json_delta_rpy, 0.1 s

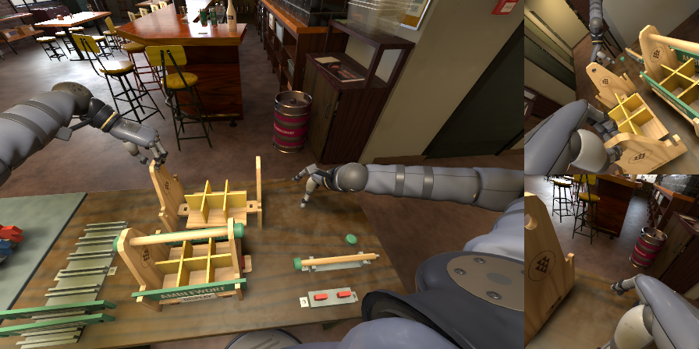R 479 -309 133, 12 36 -92, 95 -31 0, 96, tips 15 -12 123, 24 105 125, 7 106 126, -10 41 66, -21 39 59. L 638 112 268, 0 -2 -100, 31 95 -2, 7, tips 15 -35 124, 24 -57 126, 6 -57 125, -11 -43 56, -22 -42 51. Base. Camera 126 -30 658, 65 -26 -72, -37 -93 0

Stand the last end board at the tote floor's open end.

{"left": {"position": {"x": 0.5, "y": -0.2, "z": -1.0}, "grip": 0.00}}
